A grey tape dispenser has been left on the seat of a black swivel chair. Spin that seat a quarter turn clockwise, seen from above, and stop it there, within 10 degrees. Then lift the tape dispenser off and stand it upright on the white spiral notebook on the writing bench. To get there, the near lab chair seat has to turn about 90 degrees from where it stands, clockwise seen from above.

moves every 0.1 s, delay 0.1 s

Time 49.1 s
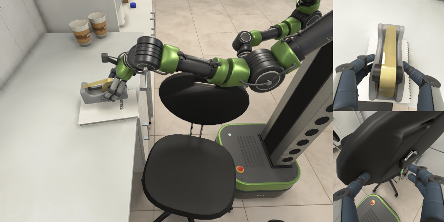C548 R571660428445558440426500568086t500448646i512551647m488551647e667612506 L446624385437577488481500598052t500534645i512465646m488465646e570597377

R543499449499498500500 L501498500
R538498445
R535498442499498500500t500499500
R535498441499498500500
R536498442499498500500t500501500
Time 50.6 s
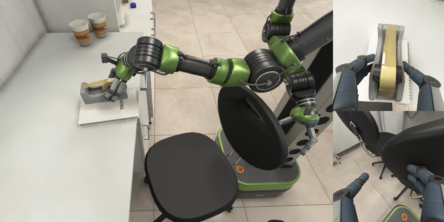C548 R608661352448557436422499563085t500447645i512548646m488551647e629621484 L446625385437577488481500598052t500534645i512465646m488465646e570597377

R494499460500498500500i500502501
R494499467i500503500
R495499474i500503500
R495499481500499500500
R497499489i500503499
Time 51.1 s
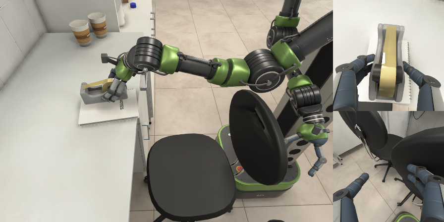C548 R606661334450557435421500561086t500447645i512549647m488551647e627618466 L446625384437577488481500598052t500534645i512465646m488465646e570597377

hold
Ri500503499
Ri500503500
Ri500504500
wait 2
R512499502 L502506501
R523499503 L501516501
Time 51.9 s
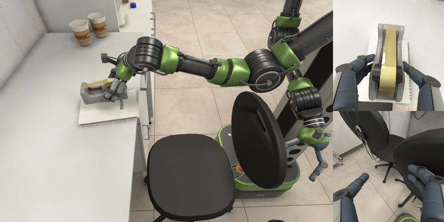C548 R605661331450557435421500561086t500447645i512550647m488551647e627618463 L446625384437577488481500598052t500534645i512465646m488465646e570597377

R533499503i500501500 L502523501
R536500503i500499500 L502522501
R533499503i500498500 L502517501
R528499503 L502513501
R518499502
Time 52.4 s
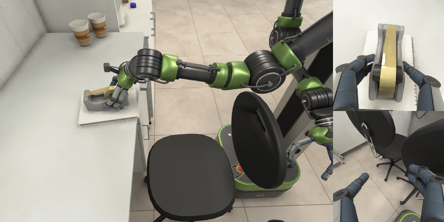C548 R617661332450557435421500561087t500447645i512552647m488551647e630618464 L446634384437577488481500598052t500534645i512465646m488465646e571598377

Lt500472492
L502499502
hold
hold
R507496509 L501499500t500478495i500520496m500519496
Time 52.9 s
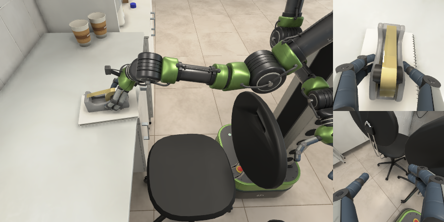C548 R621661332450557435421500561087t500447645i512552647m488551647e631618465 L446636385437576488482500598052t500534645i512465646m488465646e571598377

R514494519 Lt500492499i500507499m500507499
R521492528 L501498500t500501500i500499500m500499500
R522492531 L502496501t500501500i500497500m500497500
R521492528 L505491502t500502500i500496500m500496500
R517494523 L510484502t500503500i500496500m500496500
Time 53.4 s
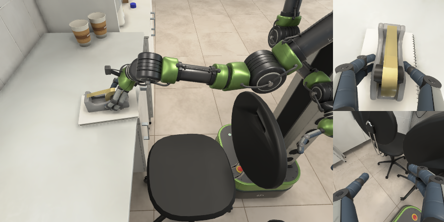C548 R627659340450557435420500561087t500447645i512552647m488551647e631620472 L446635385437576488481500598056t500537645i512464646m488464646e571598377

R511496514 L517477503t500513500i500489500m500489500
R506498507 L524472504t500520500i500482500m500482500
L532468506t500516500
L537467508i500490500m500490500
L539470508
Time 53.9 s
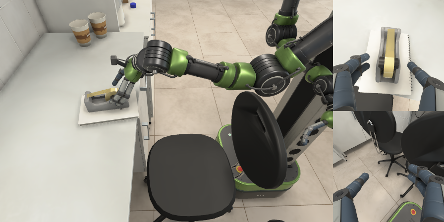C548 R631657346450557435420500561087t500447645i512552647m488551647e631621478 L454626386436576488482500598089t500554646i512448647m488448647e577603378

L538475508
L533480506
L527484505
L517489504
hold
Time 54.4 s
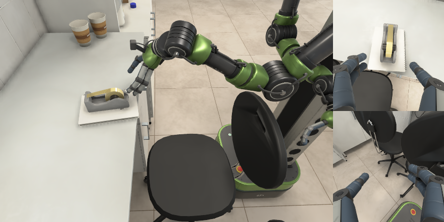C548 R631657346450557435420500561087t500447645i512552647m488551647e631621478 L469615389436576488481500598095t500557645i512444647m488444647e586609379

hold
hold
hold
hold
hold
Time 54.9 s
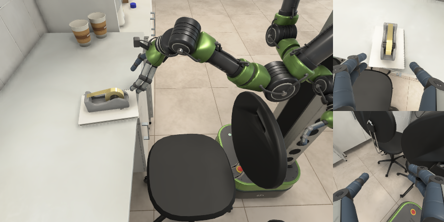C548 R631657346450557435420500561087t500447645i512552647m488551647e631621478 L471614389437577488481500598095t500557645i512444647m488444647e587609379

hold
hold
hold
hold
hold
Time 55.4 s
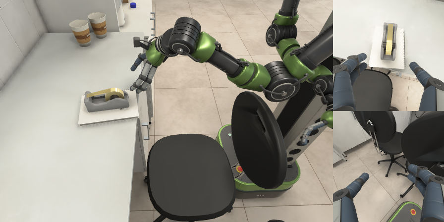C548 R631657346450557435420500561087t500447645i512552647m488551647e631621478 L471614389437576488481500598095t500557645i512444647m488444647e587609379

done
